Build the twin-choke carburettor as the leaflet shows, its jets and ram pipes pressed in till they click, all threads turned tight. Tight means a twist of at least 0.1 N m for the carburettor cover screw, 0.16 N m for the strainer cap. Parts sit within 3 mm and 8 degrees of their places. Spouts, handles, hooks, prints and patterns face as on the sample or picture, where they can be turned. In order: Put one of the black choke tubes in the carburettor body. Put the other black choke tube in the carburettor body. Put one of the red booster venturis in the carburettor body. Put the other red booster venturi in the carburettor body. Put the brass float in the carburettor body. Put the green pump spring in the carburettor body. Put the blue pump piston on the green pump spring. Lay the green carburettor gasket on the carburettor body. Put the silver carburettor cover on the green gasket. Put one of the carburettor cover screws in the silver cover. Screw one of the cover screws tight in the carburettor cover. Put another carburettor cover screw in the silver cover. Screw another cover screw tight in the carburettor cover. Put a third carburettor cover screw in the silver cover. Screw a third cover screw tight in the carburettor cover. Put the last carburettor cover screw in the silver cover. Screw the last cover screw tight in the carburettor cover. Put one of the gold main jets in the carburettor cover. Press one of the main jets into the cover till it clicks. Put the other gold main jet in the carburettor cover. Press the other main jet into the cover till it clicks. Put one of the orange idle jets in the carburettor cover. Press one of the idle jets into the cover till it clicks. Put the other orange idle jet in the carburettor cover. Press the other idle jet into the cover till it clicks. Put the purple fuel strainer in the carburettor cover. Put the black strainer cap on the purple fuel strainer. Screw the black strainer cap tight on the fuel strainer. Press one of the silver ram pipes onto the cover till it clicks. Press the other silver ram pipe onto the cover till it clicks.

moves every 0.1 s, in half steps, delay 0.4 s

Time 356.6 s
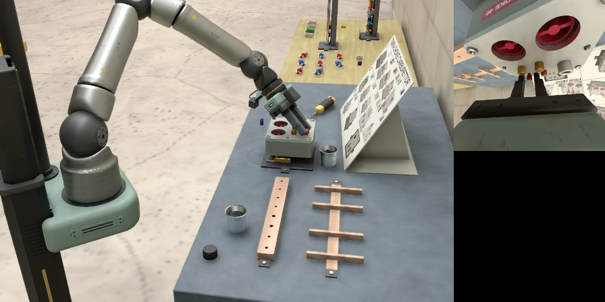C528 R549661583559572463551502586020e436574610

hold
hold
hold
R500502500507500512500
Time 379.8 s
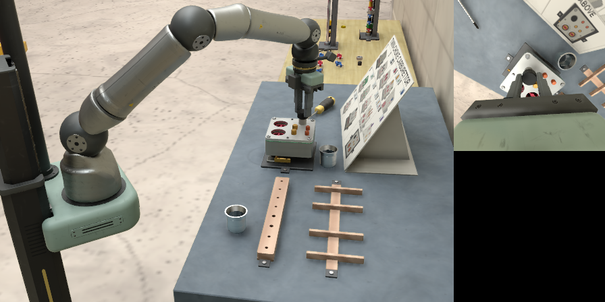C528 R549655600500600500555500417030e478578546

R501504503
R499508502
R499508502
R500506500
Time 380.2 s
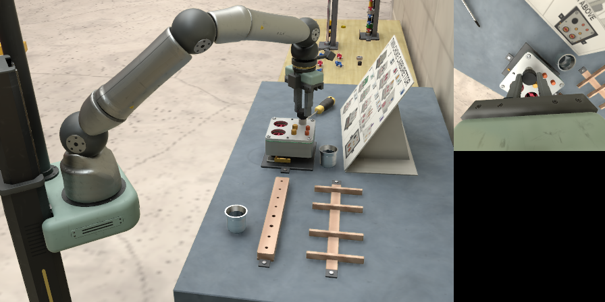C528 R548655600500600500556500417030e479578546

R500506500
R500506500
hold
hold
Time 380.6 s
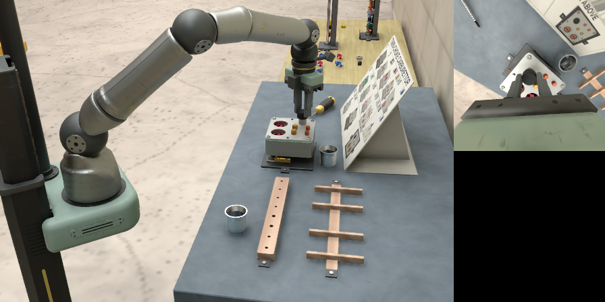C528 R548656601500600500556500417030e479578546

hold
hold
R499500502500544500500
R499500502500588500500
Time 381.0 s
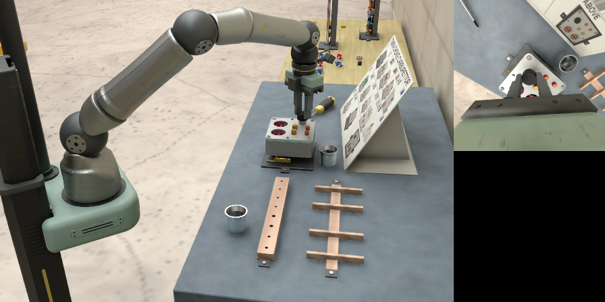C528 R548657601500600500556500417030e479579546

R499500502500602500500
R499500502500604500500
R499500502500604500500
R499500502500604500500
R499500502500604500500e490490518
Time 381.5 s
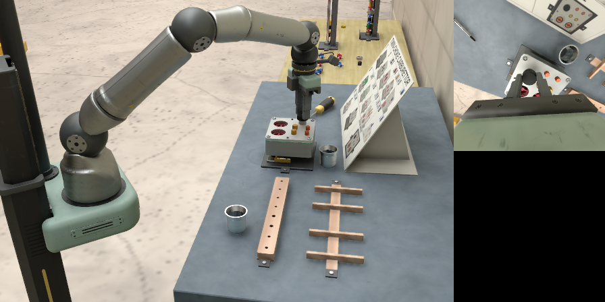C528 R548657601500600500527500404030e478577548

R499500502500604500500
R499500502500604500500
R499500502500604500500
R499500502500604500500
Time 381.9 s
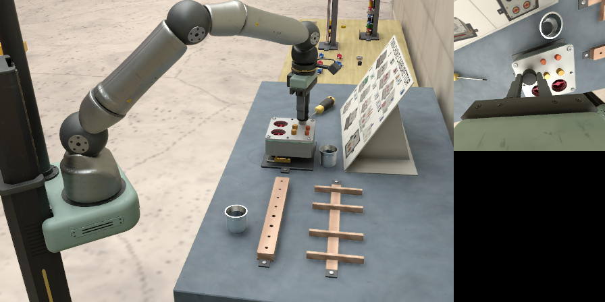C528 R548657601500600500450500414030e475574553

R499500502500604500500
R499500502500604500500
R499500502500604500500
R499498502500604500500
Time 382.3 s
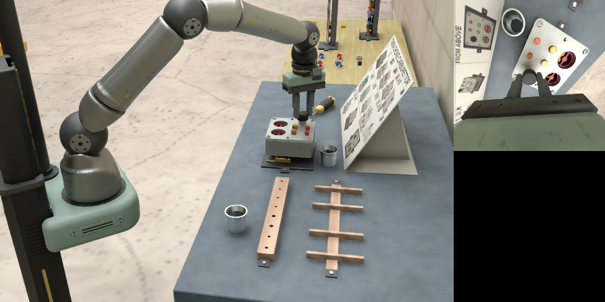C528 R548657601500600500406500466030e473572558

R499498502500604500500
R499498502500604500500
R499498502500604500500
R499498502500604500500
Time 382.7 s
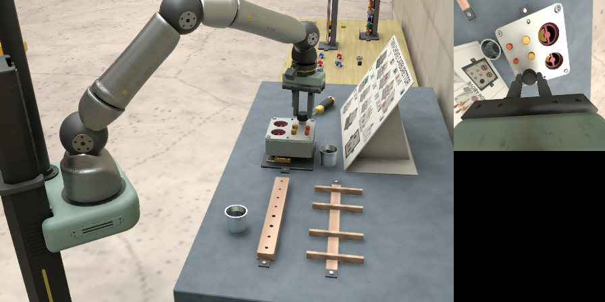C528 R548657601500600500415500552030e471571563

R499498502500604500500
R499498502500604500500
R499498502500604500500
R499498502500604500500
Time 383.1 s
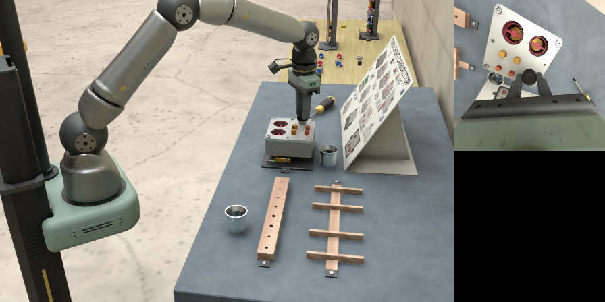C528 R548657601500600500478500598030e468571568

R499498502500604500500
R499498502500604500500
R499498502500604500500
R499498502500604500500e494502515
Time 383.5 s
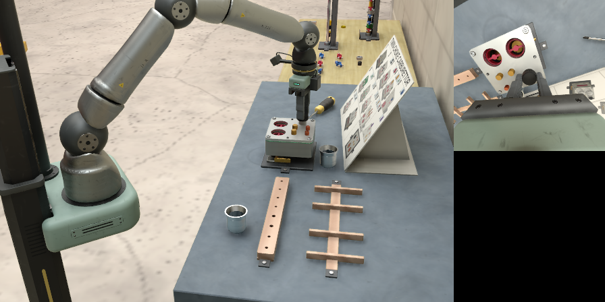C528 R548657601500600500554500584030e467571574

R499498502500604500500
R499498502500604500500
R499498502500604500500
R499498502500604500500
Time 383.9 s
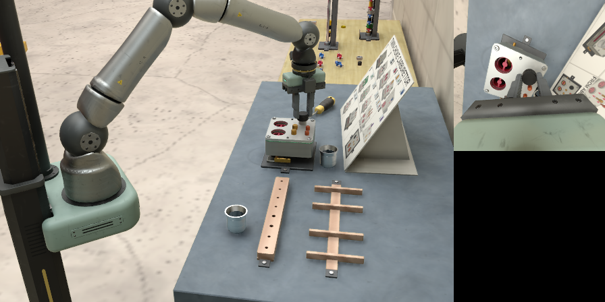C528 R548657601500600500598500520030e465571579

R499498502500600500500
R499498502500578500500
R499498502500554500500
R499498502500544500500
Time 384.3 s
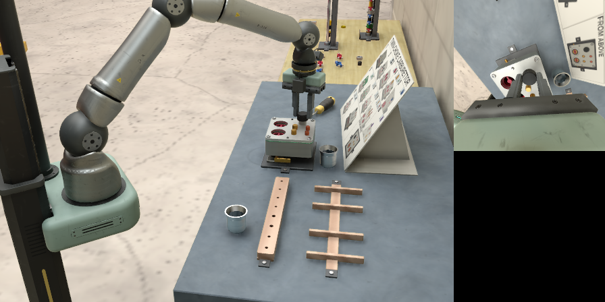C528 R548657601500600500583500444030e464572583

R499500502500542500500e491516535
R499498502500538500500e483532564
R499498502500522500500e488528550
hold
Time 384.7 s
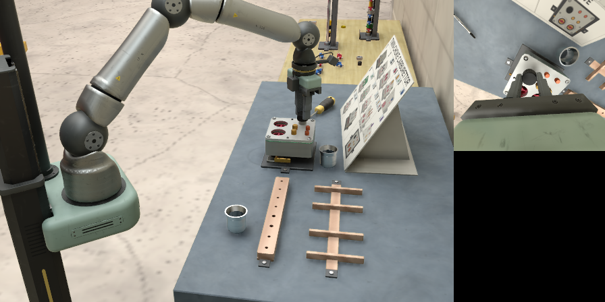C528 R548657601500600500536500407030e462574588

hold
R499496502500498500510
R499496502500498500507
hold
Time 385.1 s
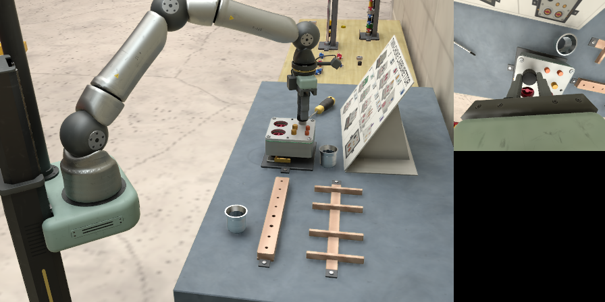C528 R548657601500600500511500401030e460579597

R501502498500470500500
R501502498500426500500
R499500497500400500500
R501500498500392500500
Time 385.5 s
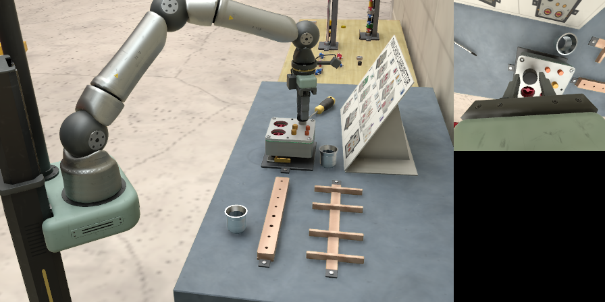C528 R548657601500600500511500401037e460579597

R500502500500392500500
R500500500500394500500
R498500499500392500500
R500500500500392500500
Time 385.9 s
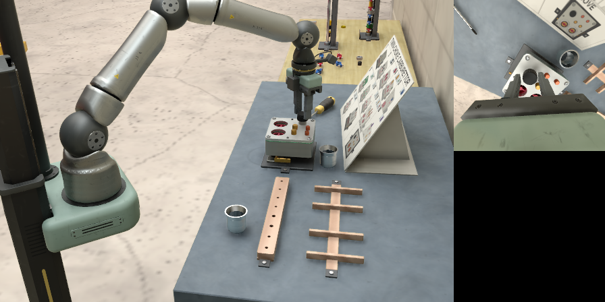C528 R548657601500600500555500416037e461577594

R500500500500392500500
R500500500500392500500
R500500500500392500500
R500500500500392500500
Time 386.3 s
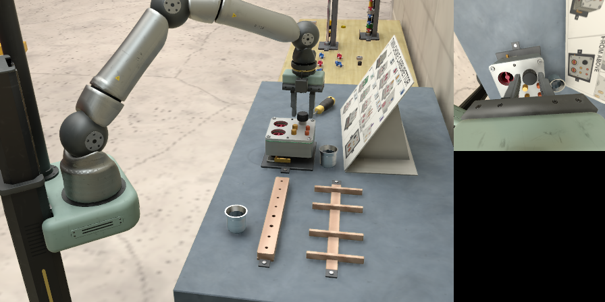C528 R548657601500600500599500483037e462574588

R500500500499392502500
R500500500499392502500
R502500501500394500500
R500500500502394501500
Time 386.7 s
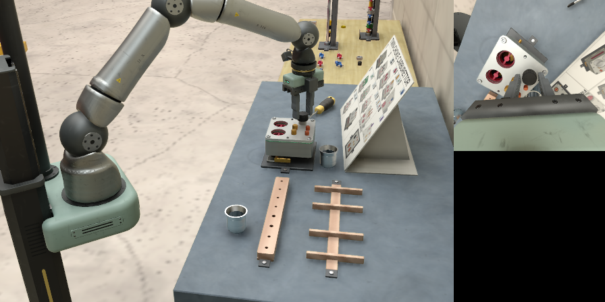C528 R548657601501600500579500562037e464572582

R500500500502392501500
R500500500500392500500
R500500500500392500500
R500500500500392500500
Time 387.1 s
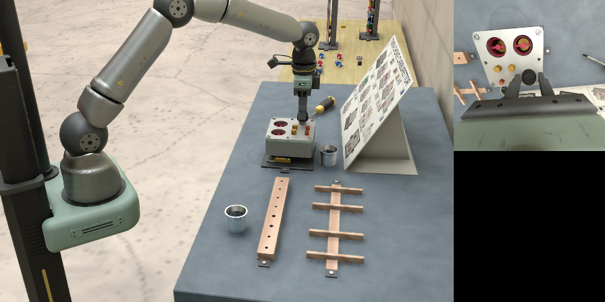C528 R548657601500600500509500600037e466571576

R500500500500392500500
R500500500500392500500
R500500500500392500500
R498500499500392500500
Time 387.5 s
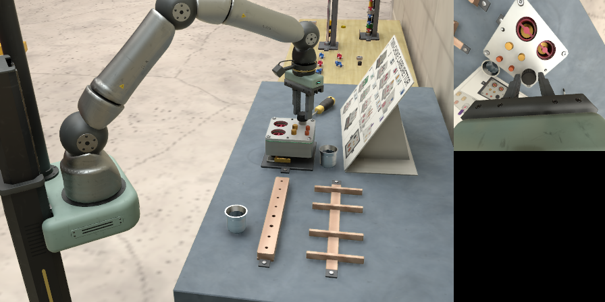C528 R548657601500600500433500574037e468571571

R498500499500392500500
R500502500500392500500
R502502501500392500500
R500500500500392500500e507502483
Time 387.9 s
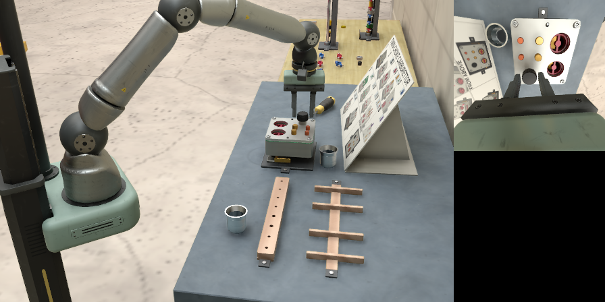C528 R548657601500600500400500500037e470571566

R501500498500392500500
R500500500500392500500
R500500500502394501500
R500500500502394501500
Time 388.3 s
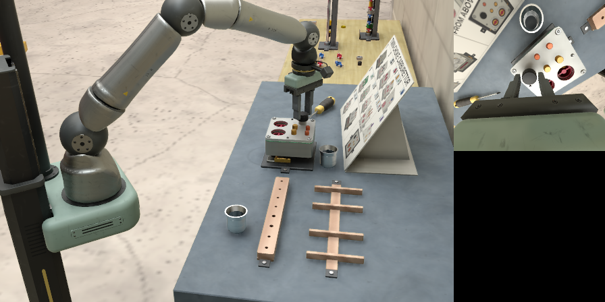C528 R548657601500600500432500426037e472572561

R500502500500410500500
R499502502500436500500e526526450
R499500502500464500500e532534439
hold
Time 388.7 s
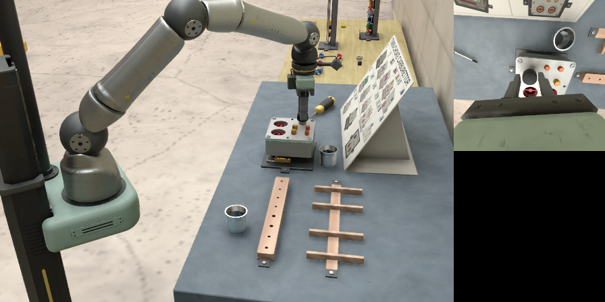C528 R548657601500600500508500400037e474573556

R499498502500498500500
R499498502500500500488
hold
hold
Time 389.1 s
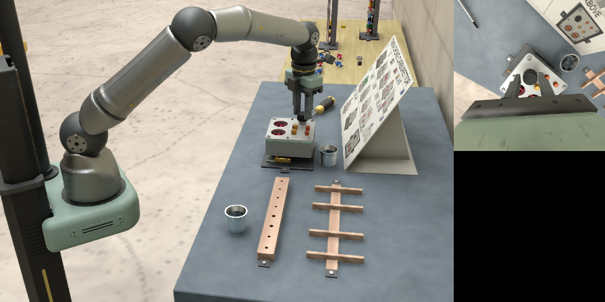C528 R548658601500600500556500417037e479578547

hold
R499502502502500501493
R499502502502500501504
hold
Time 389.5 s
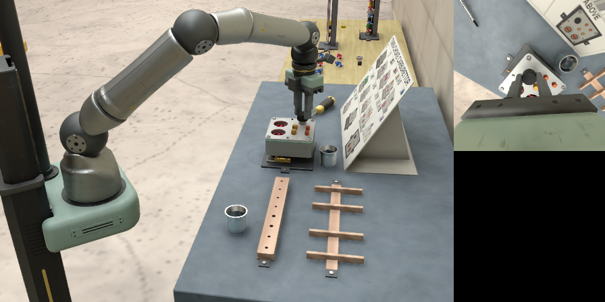C528 R548657601500600499557499418030e479579546

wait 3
R499502502500544500500
R499502502500588500500
R499502502500602500500
R499502502500604500500
R499502502500606500500
R499500502500606500500
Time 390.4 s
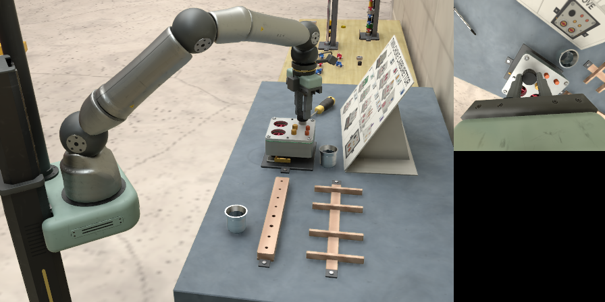C528 R548657601500600499536500407030e479578547

R499500502500604500500
R499500502501604498500
R499500502500604500500
R499500502500604500500
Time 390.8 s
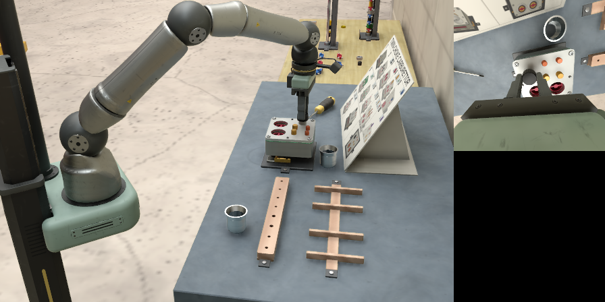C528 R548657601500600500459500409030e476575552

R499500502500604500500
R499500502500604500500
R499500502500604500500
R499500502500604500500
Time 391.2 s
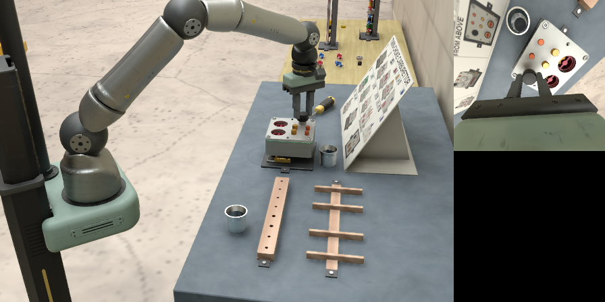C528 R548657601500600500406500465030e473573557

R499500502500604500500
R499500502500604500500
R499500502500604500500
R499500502500604500500e493498517
